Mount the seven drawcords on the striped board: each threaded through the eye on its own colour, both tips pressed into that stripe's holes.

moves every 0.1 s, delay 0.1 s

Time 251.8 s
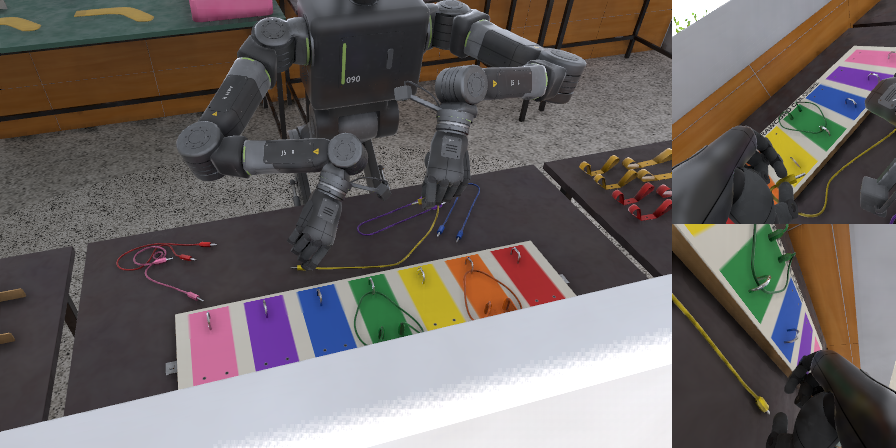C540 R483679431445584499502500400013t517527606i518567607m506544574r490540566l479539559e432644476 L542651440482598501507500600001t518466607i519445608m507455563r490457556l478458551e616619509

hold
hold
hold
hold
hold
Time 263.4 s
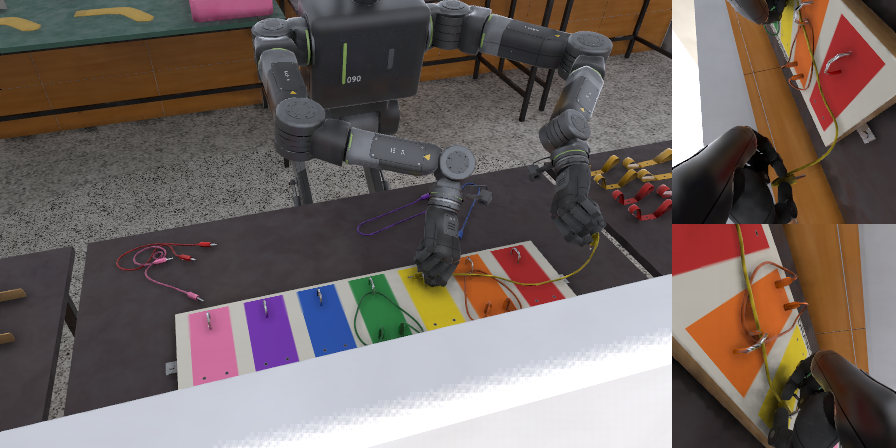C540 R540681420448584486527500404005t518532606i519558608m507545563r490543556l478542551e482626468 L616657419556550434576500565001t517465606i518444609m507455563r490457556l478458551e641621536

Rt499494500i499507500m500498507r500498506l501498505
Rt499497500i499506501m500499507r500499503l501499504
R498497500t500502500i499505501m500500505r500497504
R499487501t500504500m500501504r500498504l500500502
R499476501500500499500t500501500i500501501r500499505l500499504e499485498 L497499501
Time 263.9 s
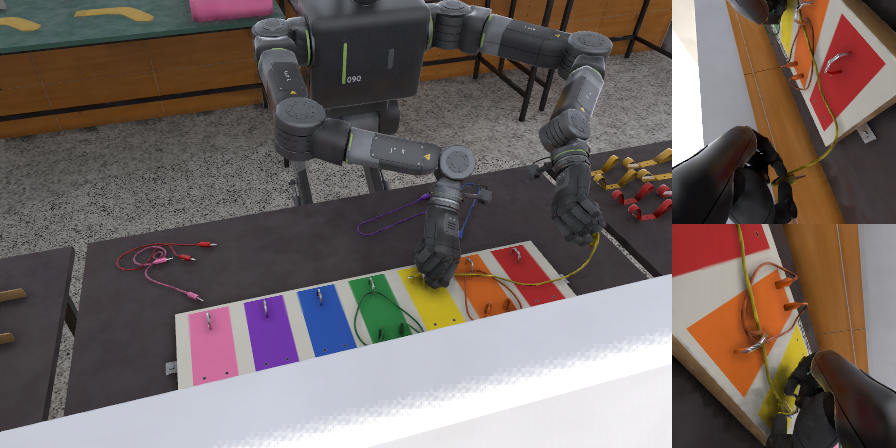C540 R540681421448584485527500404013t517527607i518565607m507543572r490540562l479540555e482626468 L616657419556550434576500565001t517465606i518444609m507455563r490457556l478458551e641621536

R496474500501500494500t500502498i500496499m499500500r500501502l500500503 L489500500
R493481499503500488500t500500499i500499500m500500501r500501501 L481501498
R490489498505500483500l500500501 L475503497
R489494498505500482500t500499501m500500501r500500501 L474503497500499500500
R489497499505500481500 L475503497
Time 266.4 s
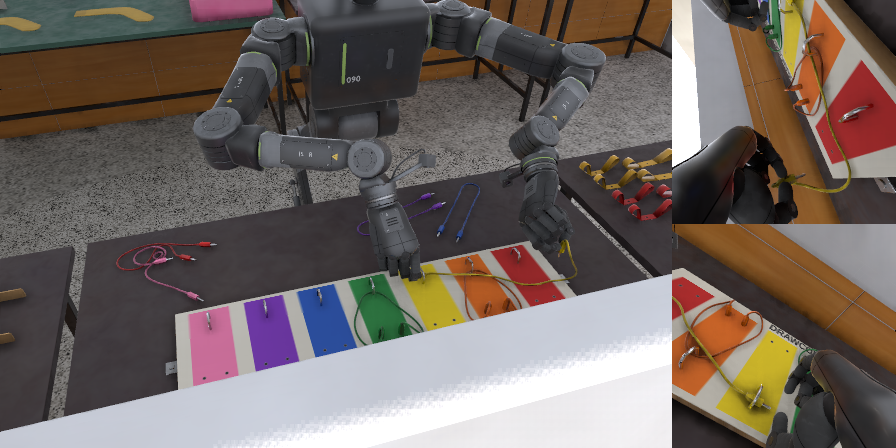C540 R533674419514599504527500404013t517527606i517567608m506543574r490540566l479539559e444632468 L602659417557550434576500565001t517466607i519444608m507455563r490457556l478458551e636625529

R508511503504504486500t500502500i500498500m500500499r499500500l500500501
R508510503503503487500i500498500r500500499l500500501
R508512503502502491500t500503499i500497499m500500498r500500498l500500499
R506512502501501495500t500499500i500499500m500500501r501500500l501500500
R504508502500501498500t500502499i500497499m500501500r500500499l500500499 L500499501
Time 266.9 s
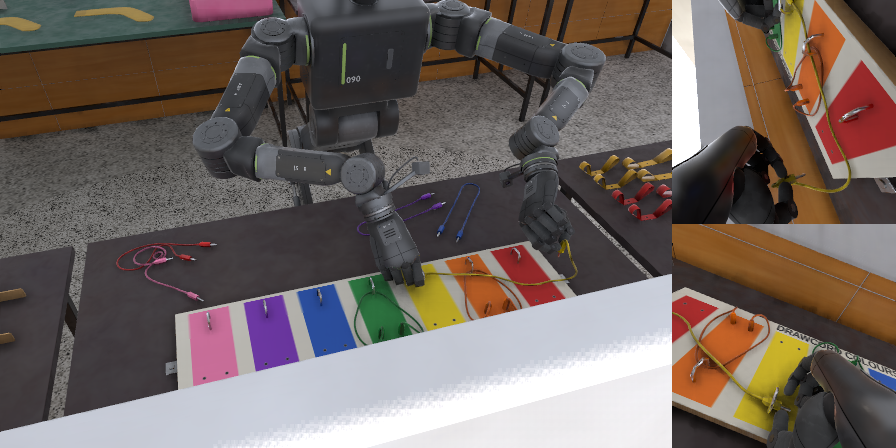C540 R538681420533594508522501402008t518530606i518563607m506543573r490540565l479539559e443639471 L602659417557550434576500565001t517466607i519445608m507455563r490457556l478458551e636625529

Rt500499501i500501501m500500502r500500501l500500501
hold
R499499501t500501501i500498501
Rt500505500i500495500
hold
Rt500504500i501495500
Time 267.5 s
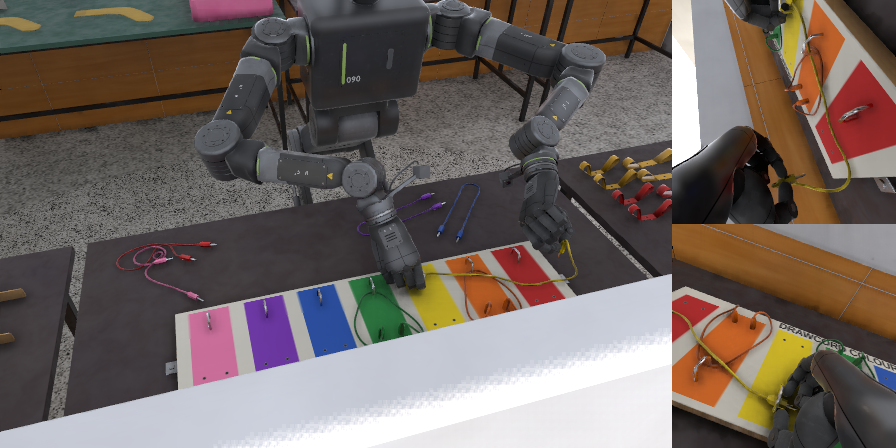C540 R538682420533594508521500402004t517533606i518561608m506543574r490540566l479539560e443640471 L602660417557550434576500565001t517466607i519445608m507455563r490457556l478458551e636625529

Ri501495500
Rt500501500i501495500
Ri500499500
Rt500500498i500498498m500500499l500500499
Rt500503498i500496497m500500497r500500498l500500498
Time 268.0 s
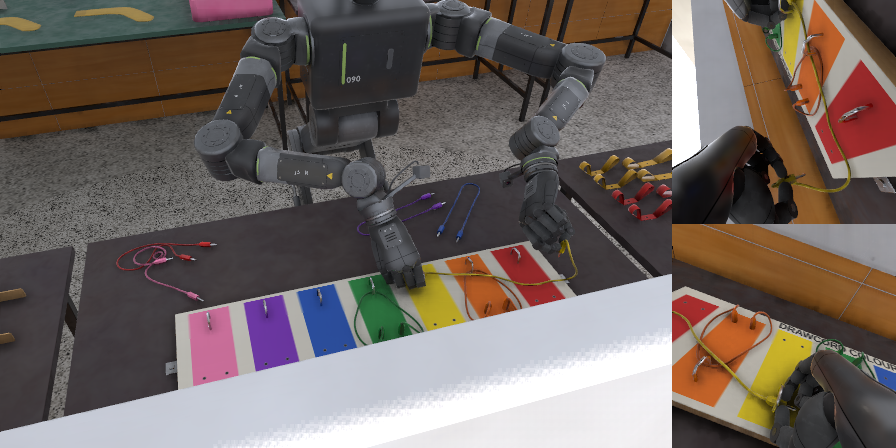C540 R538682420533594508521500402000t517535607i519556609m506543574r490540566l479539560e443640471 L602660417557550434576500565001t517466607i519445608m507455563r490457556l478458551e636625529

Rt501504497i501494496r500500497l501500497
Ri501495497m500500497
Rt500506497i501494497m500500497r500500497l501501497
Rt500505498i501495498m500500497r500500497
Rt500503499i501496499m500500497l500500498
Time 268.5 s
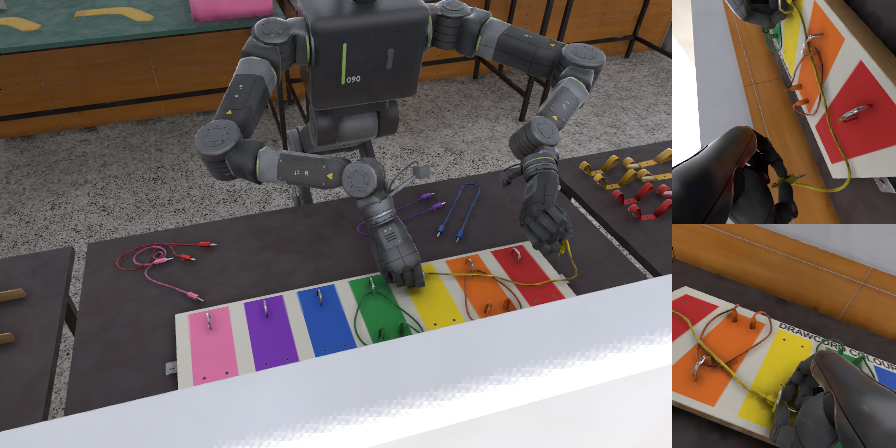C540 R538682420533594508521500402000t518535606i519556608m506543570r490540563l479539556e443640471 L602660417557550434576500565001t517466607i519445608m507455563r490457556l478458551e636625529

Rt500502499i501497499m500500497r500500497l500500498
Rr500501498l500501498
Ri500497498m500501499l500501499
hold
hold
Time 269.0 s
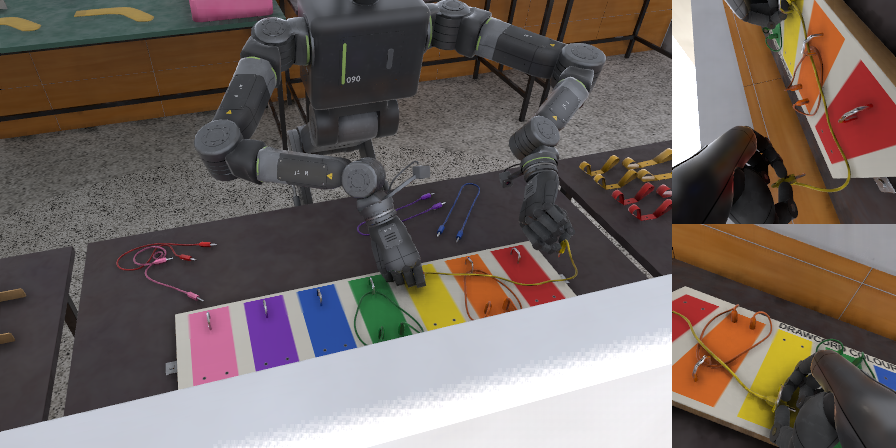C540 R538682420533594508521500402000t518535606i519556608m506544566r491541559l479541553e443640471 L602660417557550434576500565001t517466607i519445608m507455563r490457556l478458551e636625529

R499498500
R498497500
R497496500
R495497500
R493498498
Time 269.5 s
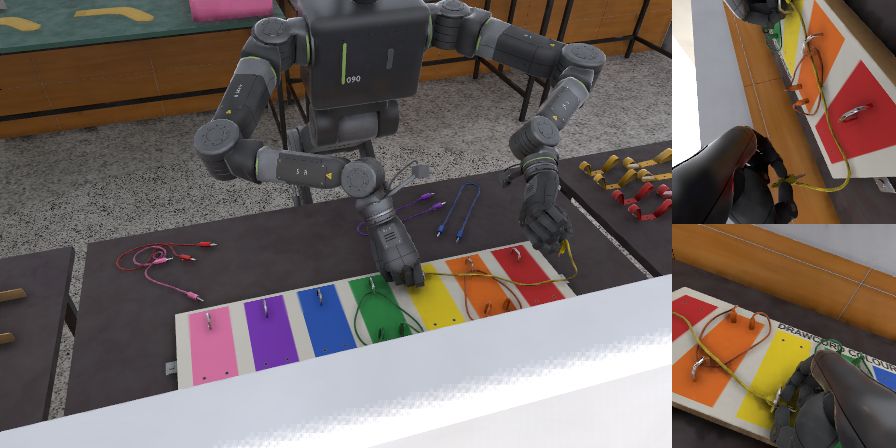C540 R538681420533594508521500402000t518535606i519556608m507544566r491541559l479541553e442640471 L602660417557550434576500565001t517466607i519445608m507455563r490457556l478458551e636625529

R491499496500498500500
R491499495500495500500
R492498490500491500500
R494497483500487500500e502491497
R496495476500485500500
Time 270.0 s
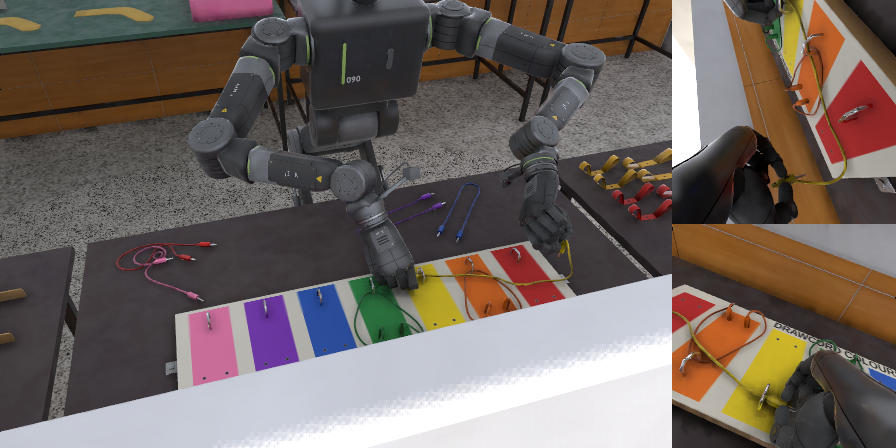C540 R534681417533594510528501404000t518535606i519556608m507544566r491541559l479541553e440639471 L602660417557550434576500565001t517466607i519445608m507455563r490457556l478458551e636625529

R498495475499487500500
R499497476499492499500t500503499i501496498r499501500
R497500477499499500500m500500499
R496502481500503500500t500504498i501495497m500500498r499501499l500501499
R495505487500504500500t500505498r500501498l500501498
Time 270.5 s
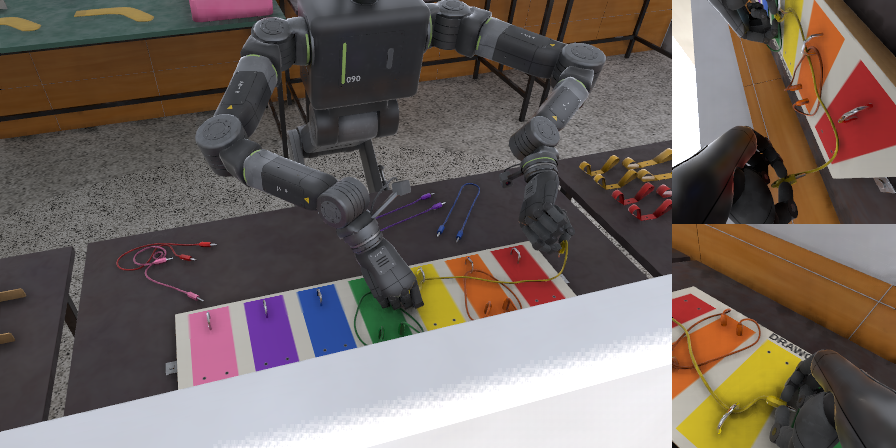C540 R533680405531594515544500410000t518534606i519555608m507544566r490542559l479541553e445636469 L602660417557550434576500565001t517466607i519445608m507455563r490457556l478458551e636625529

R496505493t500502499i500497498r500500499l500500499
Rt500499500i501500500m500500501r500500501l500499501 Lt501493496
R499500500i500501500
Rt500498500i500502500r500500501
Rt500497500i499503500m500500501
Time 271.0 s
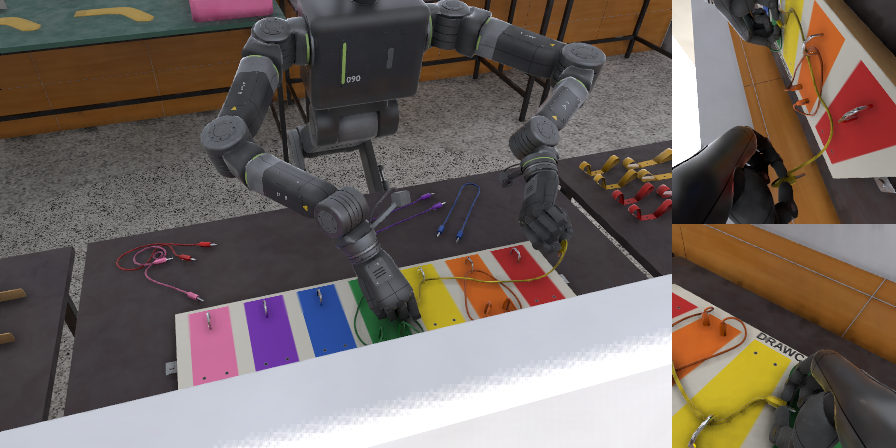C540 R532682401531594514541500409001t518534606i519556608m507544565r490542559l478541553e447637469 L602659417557550434576500565001t517465607i519444608m507455563r490457556l478458551e636625529

Rt500496501i500504500
Rt500495500i499509500m500500503r500500502l501500502
Rt500498500i499510500m500499505l501499504
Rm500500506
Ri499505500m500500505r500500502l500499504
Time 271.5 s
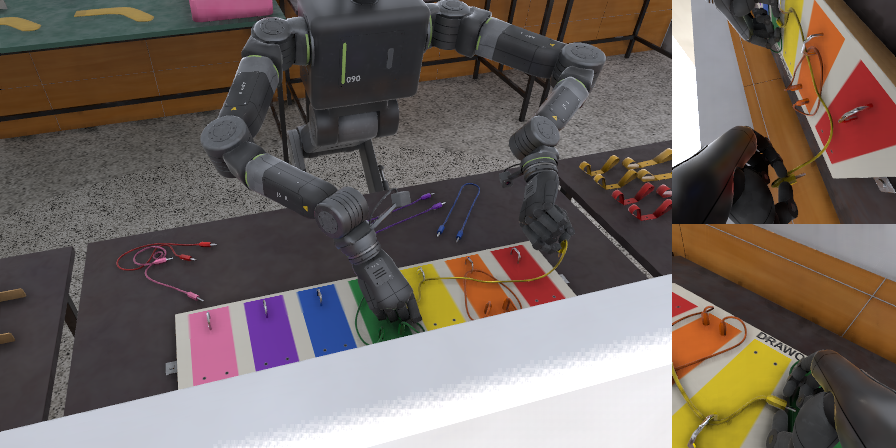C540 R532682401531594514540500409011t518528606i518566608m507544570r490542561l479540556e447637469 L602660417557550434576500565001t517465607i519444608m507455563r490457556l478458551e636625529

Ri499502500r500500502l500500502
Rl500500502
Ri499499500m500500501r500500502
Rr500500502
Ri500498500
R499497501i500498500r500499501
R500485501i500497500r500499501
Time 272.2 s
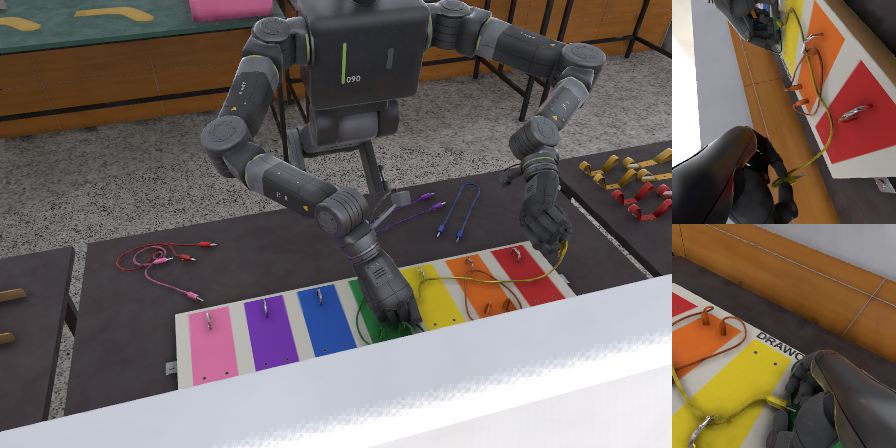C540 R532682401531594514540500409011t518529606i517567607m507544574r490541565l478539559e447637469 L602660417557550434576500565001t517465607i519444608m507455563r490457556l478458551e636625529

R499472501499500500500
R497464500497498501500r500499501
R494467498495495503500e497482497 L497499501
R491476496492491505500 L484499497
R488486494489488507500 L469499493
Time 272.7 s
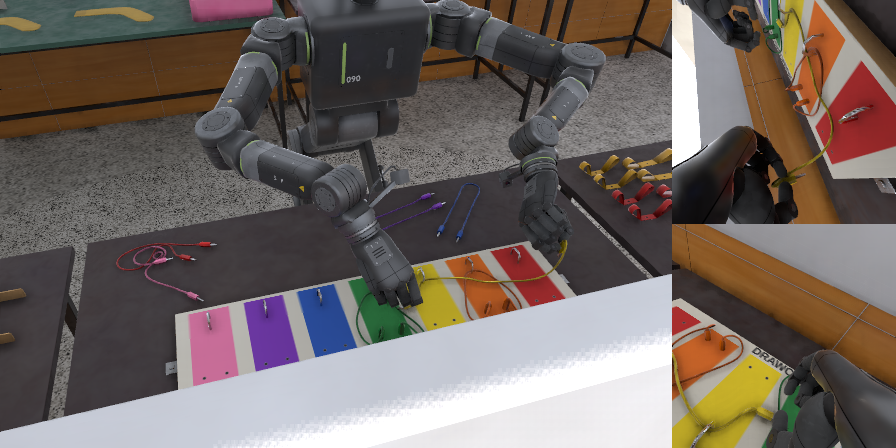C540 R530669400528595511544497410010t518529606i518565608m507544574r490540566l478539559e445631468 L601660417557550434576500565001t517465607i519444608m507455563r490457556l478458551e636625529

R486494493488487508500 L458499490
R486496493488487508500i500501500 L453499489500500500500e474503472
R487497493488487508500 L451500489e471502472
R488498494488487508500 L452499489e468502473
R488498494487487508500 L453499490e466504475
